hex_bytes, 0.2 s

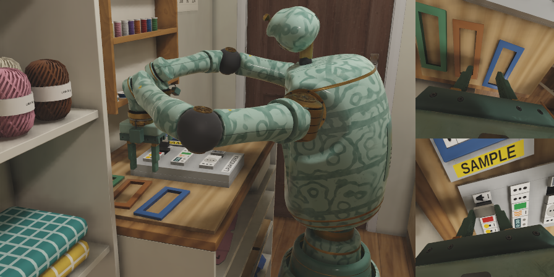R -149 426 1341, 1 100 -1, 95 -1 -30, 43. L -171 425 1074, 0 100 0, 95 0 -30, 53. Base. Camera 532, 0 31 95, 100 0 0

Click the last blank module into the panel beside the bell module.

7E67EE86482780280EB3580080080080080080085A800800800
